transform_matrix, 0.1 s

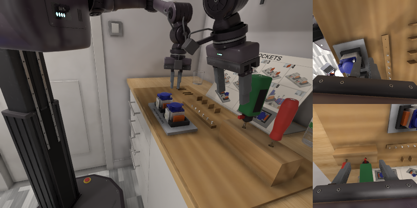R 627 -77 193, 30 16 -94, -49 87 0, 70. L 466 192 114, 1 -7 -100, 98 20 0, 17. Base. Camera 512 -476 317, -17 90 -41, 98 21 5
right matrix: -0.818 -0.491 0.300 0.627 -0.463 0.871 0.164 -0.077 -0.341 -0.005 -0.940 0.193; gripper: 0.070
left matrix: -0.196 0.981 0.012 0.466 0.978 0.196 -0.068 0.192 -0.069 -0.001 -0.998 0.114; gripper: 0.017
base: 0.000 0.000 0.000

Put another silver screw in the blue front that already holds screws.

right matrix: -0.818 -0.492 0.298 0.628 -0.464 0.871 0.163 -0.077 -0.340 -0.005 -0.940 0.193
left matrix: -0.482 0.876 0.011 0.497 0.875 0.482 -0.043 0.204 -0.043 -0.011 -0.999 0.097
